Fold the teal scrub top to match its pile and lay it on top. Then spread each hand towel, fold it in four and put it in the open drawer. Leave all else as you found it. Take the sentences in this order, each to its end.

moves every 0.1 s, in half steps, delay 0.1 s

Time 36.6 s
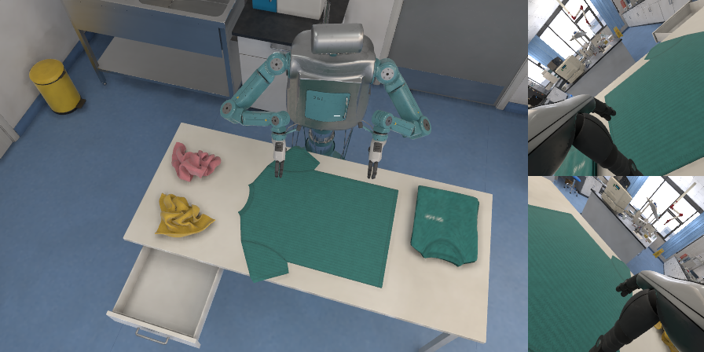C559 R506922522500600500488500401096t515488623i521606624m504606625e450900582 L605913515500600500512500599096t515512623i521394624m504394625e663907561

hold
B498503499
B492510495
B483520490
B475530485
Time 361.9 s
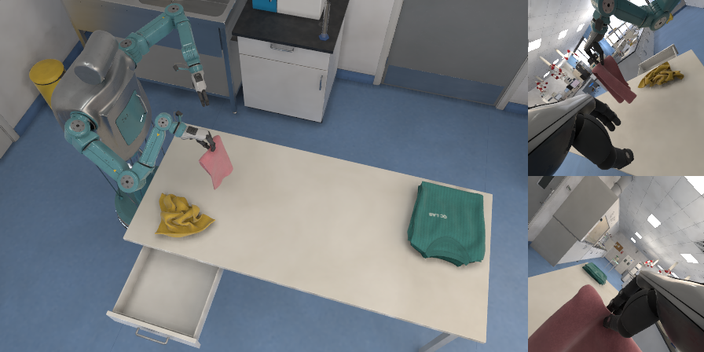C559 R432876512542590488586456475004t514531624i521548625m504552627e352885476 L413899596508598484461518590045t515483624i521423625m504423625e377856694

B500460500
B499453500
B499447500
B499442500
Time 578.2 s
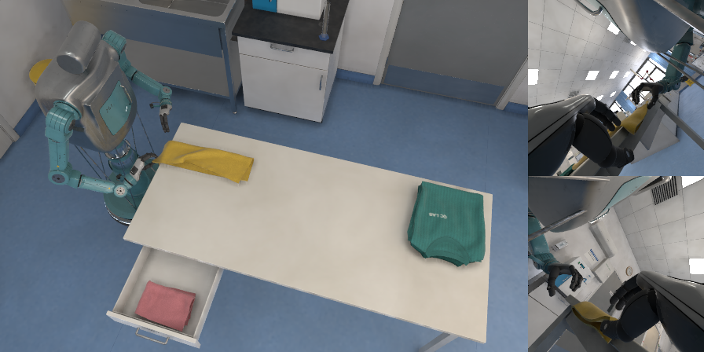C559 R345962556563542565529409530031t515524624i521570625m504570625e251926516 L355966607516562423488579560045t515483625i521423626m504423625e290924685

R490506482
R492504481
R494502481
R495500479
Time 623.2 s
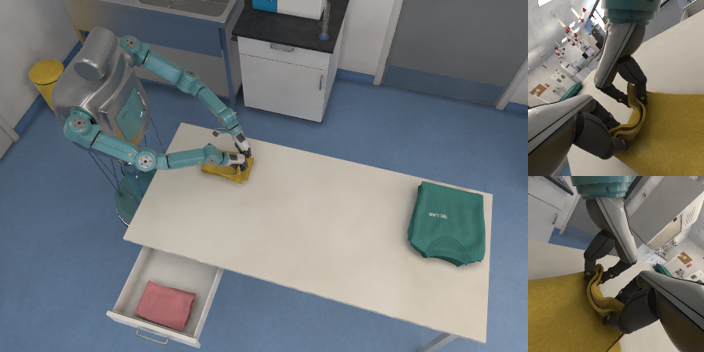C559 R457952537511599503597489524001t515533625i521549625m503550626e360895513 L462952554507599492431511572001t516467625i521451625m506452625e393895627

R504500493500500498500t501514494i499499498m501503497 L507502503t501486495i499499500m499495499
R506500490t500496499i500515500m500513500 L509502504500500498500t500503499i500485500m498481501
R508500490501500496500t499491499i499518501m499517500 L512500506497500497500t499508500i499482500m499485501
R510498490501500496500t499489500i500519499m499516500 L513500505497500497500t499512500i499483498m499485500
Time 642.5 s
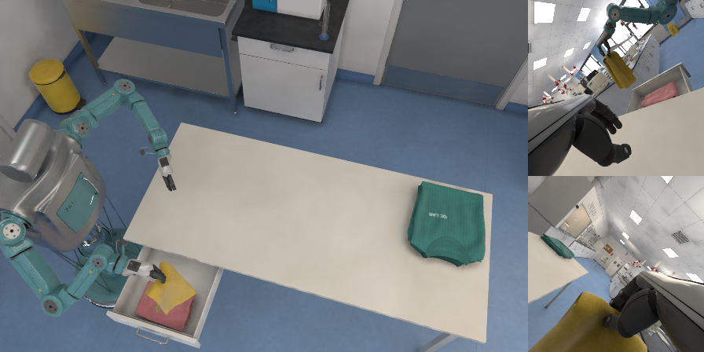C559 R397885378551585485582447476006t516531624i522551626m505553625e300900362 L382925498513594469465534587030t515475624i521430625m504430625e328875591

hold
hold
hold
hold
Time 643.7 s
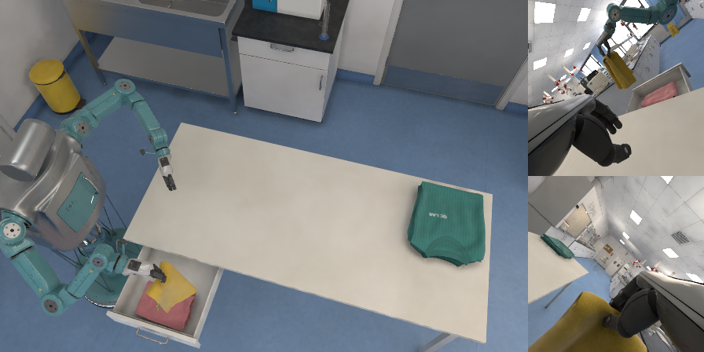C559 R397885378551585485582447476006t516531624i522551626m505553625e300900362 L382925498513594469465534587030t515475624i521430625m504430625e328875591

hold
hold
hold
hold
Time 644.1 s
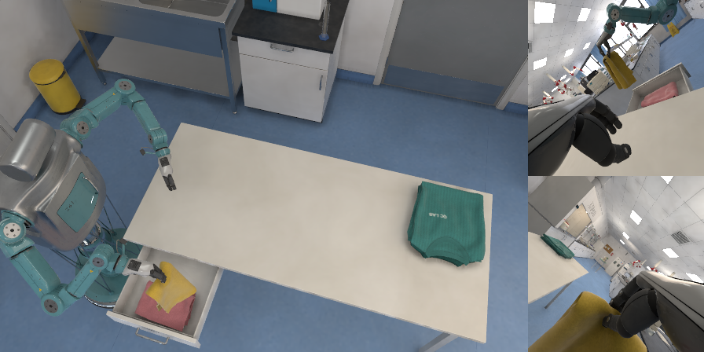C559 R397885378551585485582447476006t516531624i522551626m505553625e300900362 L382925498513594469465534587030t515475624i521430625m504430625e328875591

hold
hold
hold
hold
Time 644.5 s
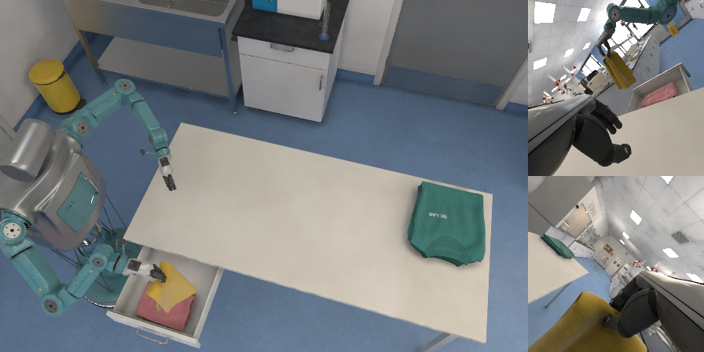C559 R397885378551585485582447476006t516531624i522551626m505553625e300900362 L382925498513594469465534587030t515475624i521430625m504430625e328875591

hold
hold
hold
hold
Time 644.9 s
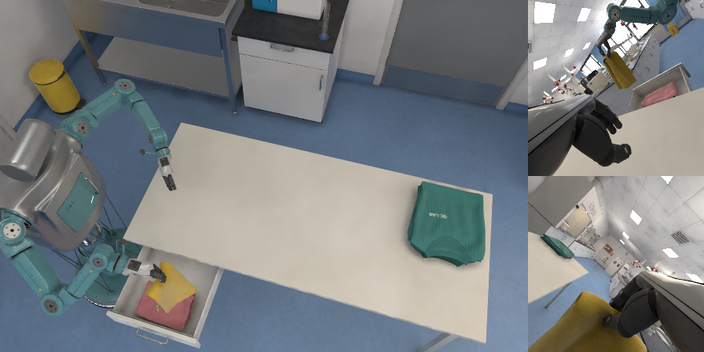C559 R397885378551585485582447476006t516531624i522551626m505553625e300900362 L382925498513594469465534587030t515475624i521430625m504430625e328875591

hold
hold
hold
hold
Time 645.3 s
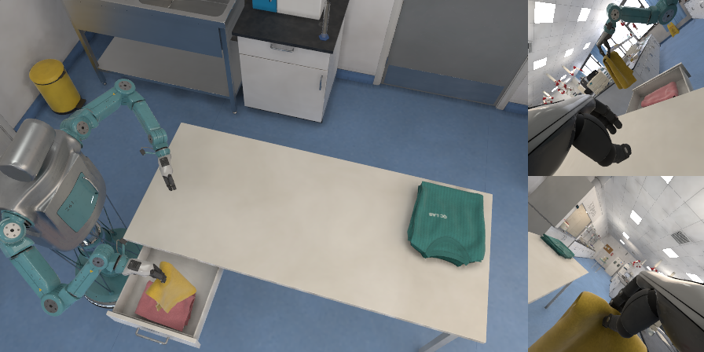C559 R397885378551585485582447476006t516531624i522551626m505553625e300900362 L382925498513594469465534587030t515475624i521430625m504430625e328875591

hold
hold
hold
hold
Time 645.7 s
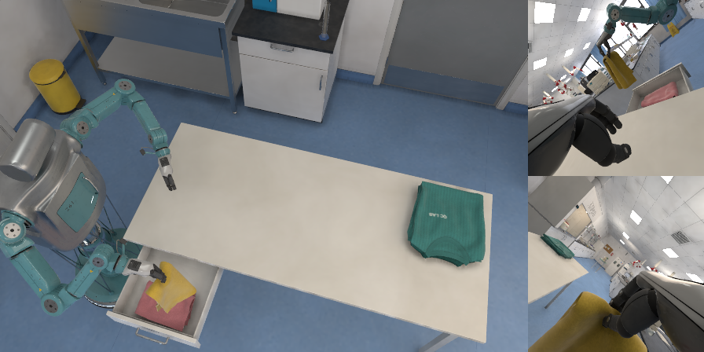C559 R397885378551585485582447476006t516531624i522551626m505553625e300900362 L382925498513594469465534587030t515475624i521430625m504430625e328875591

hold
hold
hold
hold
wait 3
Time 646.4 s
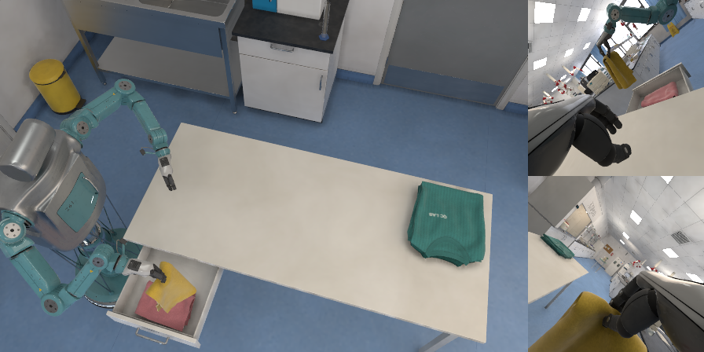C559 R397885378551585485582447476006t516531624i522551626m505553625e300900362 L382925498513594469465534587030t515475624i521430625m504430625e328875591

hold
R521500495500500498500
R541502493499500496500
R552504492499500494500
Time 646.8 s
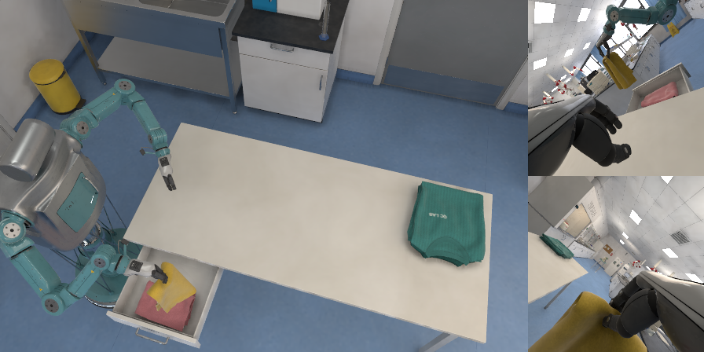C559 R400885377551585485581447476006t516531624i522551626m505553625e301900362 L382925498513594469465534587030t515475624i521430625m504430625e328875591

R551504490496500493500
R547504491496500493500
R545506492498500492500m500489495
R545510492499500494500
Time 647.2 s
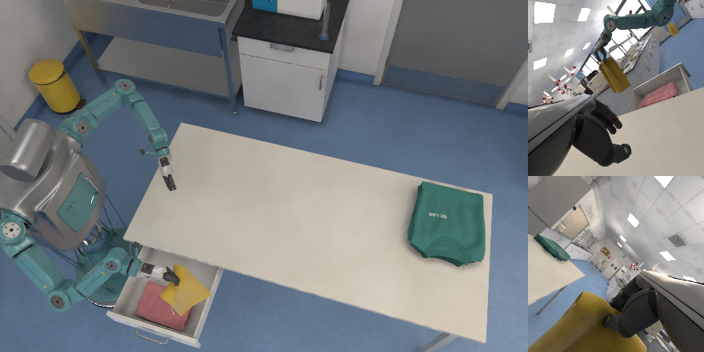C559 R410886375555582484579443477006t516531624i522551626m505554625e306899365 L382925498513594469465534587030t515475624i521430625m504430625e328875591

R543510492499500494500
R541508493498500492500
R539510493498500492500i496473486m501489494
R537514493499500494500
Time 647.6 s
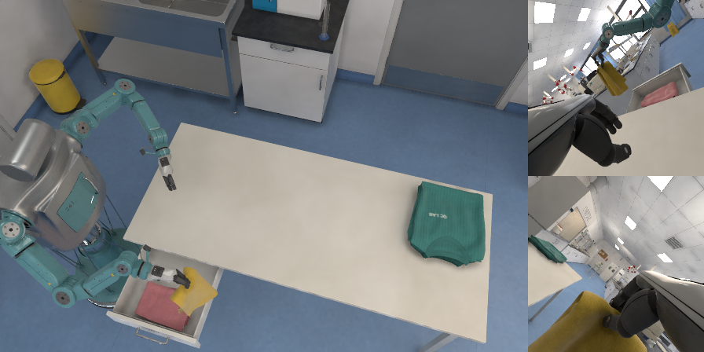C559 R420889373558580483576439478006t516531624i522551626m504553625e310898369 L382925498513594469465534587030t515475624i521430625m504430625e328875591

R537516491499500494500
R539518491499500494500
R539522489499500494500
R539526489499500494500
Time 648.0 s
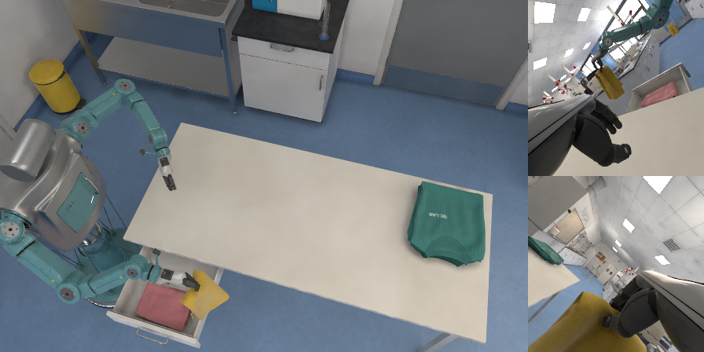C559 R428892371561577482574437478006t516531624i522551626m505553625e313897372 L382925498513594469465534587030t515475624i521430625m504430625e328875591

R538526487496500493500
R535528490496500493500
R530532489499500494500
R527534492499500494500
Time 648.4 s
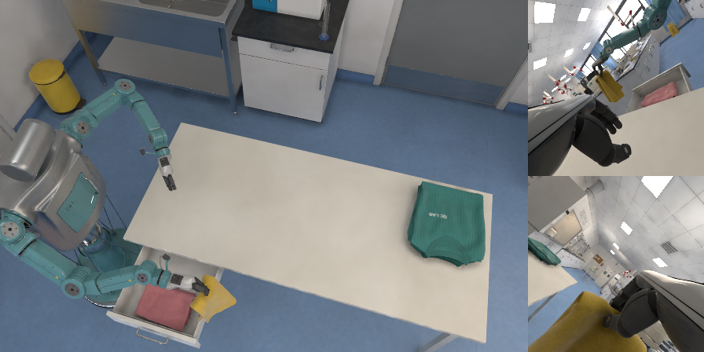C559 R437899369564574481571433479006t516532624i522551626m505553625e317895378 L382925498513594469465534587030t515475624i521430625m504430625e328875591

R522532491499500494500
R516532496499500494500
R509532496499500494500
R504534499
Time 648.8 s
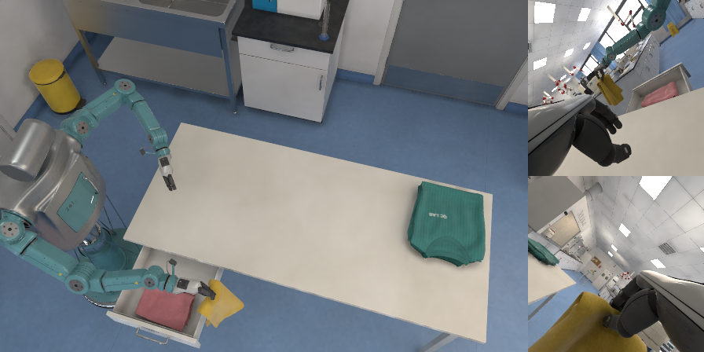C559 R441906367567572481569430480006t516532624i522551626m505553625e319896382 L382925498513594469465534587030t515475624i521430625m504430625e328875591

R500536500
R499538502500500498500
R498538500
R496538501
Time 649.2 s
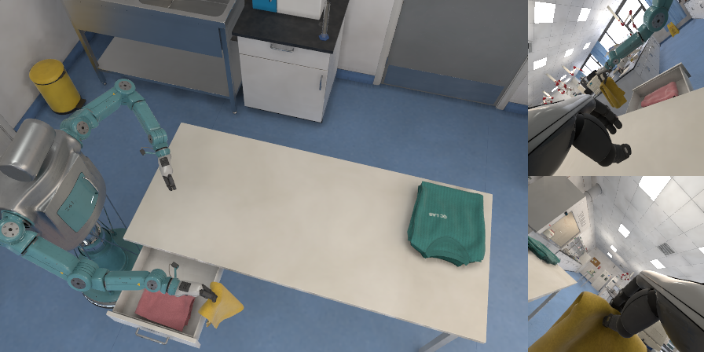C559 R441913367568571481568430480006t516532624i522551626m505554625e319898384 L382925498513594469465534587030t515475624i521430625m504430625e328875591

R496538501
R496534499
R494528501
R490526502
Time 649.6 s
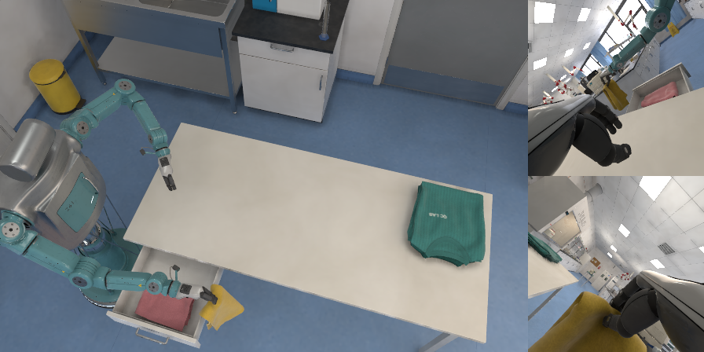C559 R440920368568571481568429480006t516532624i522551626m505554625e319900387 L382925498513594469465534587030t515475624i521430625m504430625e328875591

R485520506
R477516507
R469518509e468532487
R465516508
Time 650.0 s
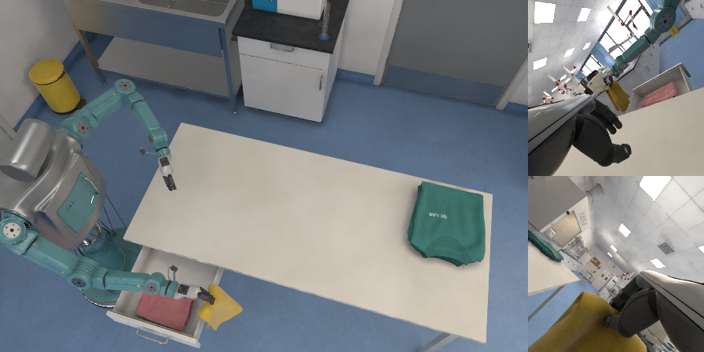C559 R436925369568571481568430480006t516532624i522551626m505554625e316905388 L382925498513594469465534587030t515475624i521430625m504430625e328875591

R463514510
R461514511
R461514511
R461516511
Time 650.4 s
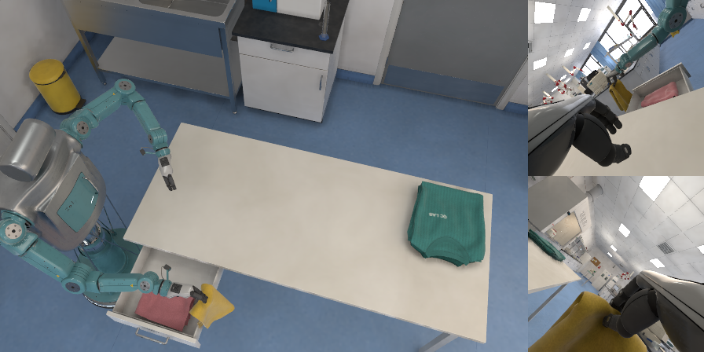C559 R427928371568571480568429480006t516532624i522551626m505554625e305913385 L382925498513594469465534587030t515475624i521430625m504430625e328875591

R463516510500500502500
R461516511
R461514511500500502500
R460516511
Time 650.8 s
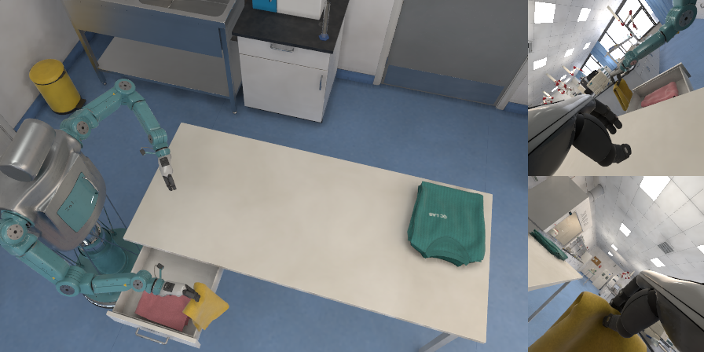C559 R419932374567572481569431479006t516532624i522551626m505554625e298918385 L382925498513594469465534587030t515475624i521430625m504430625e328875591

R460514513500500502500
R460516511
R460516511500500502500
R460518511501500504500
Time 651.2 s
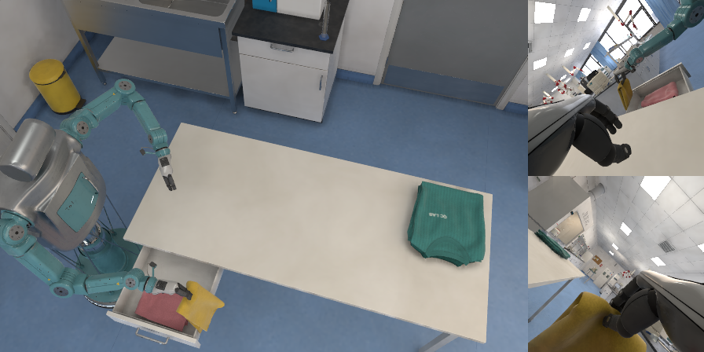C559 R411934376566573481570431479006t516532624i522551626m505553625e292922384 L382925498513594469465534587030t515475624i521430625m504430625e328875591

R461518511501500506500
R461520511501500506500
R462520513501500506500e465508492
R461520511501500506500
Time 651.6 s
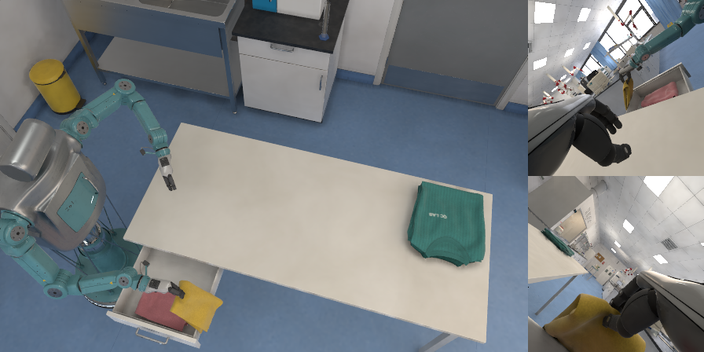C559 R402939379562576482573435478005t516532624i522551626m505553625e282925384 L382925498513594469465534587030t515475624i521430625m504430625e328875591

R461520511501500506500
R462522513501500506500
R463520510501498504500
R477512505501498504500
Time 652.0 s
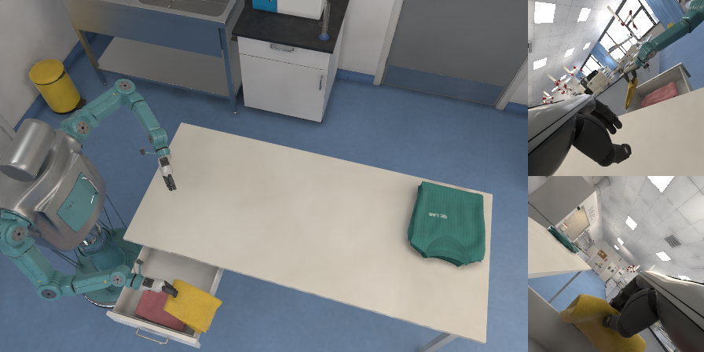C559 R394943381560578482575438478005t516531624i522551626m505553625e275927383 L382925498513594469465534587030t515475624i521430625m504430625e328875591

R490504502500500502500
hold
hold
hold
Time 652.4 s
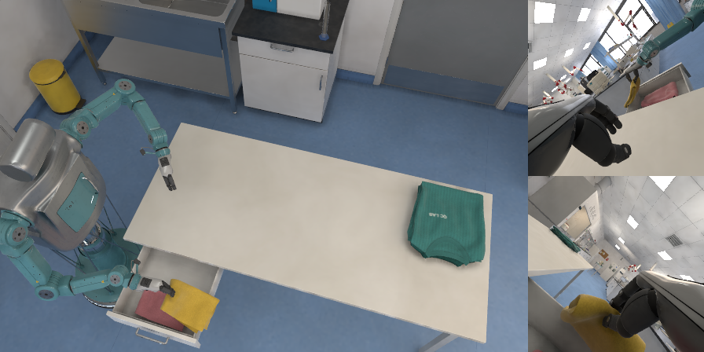C559 R393944381559579483576438478005t516531624i522551626m505553625e274927383 L382925498513594469465534587030t515475624i521430625m504430625e328875591

hold
hold
hold
hold
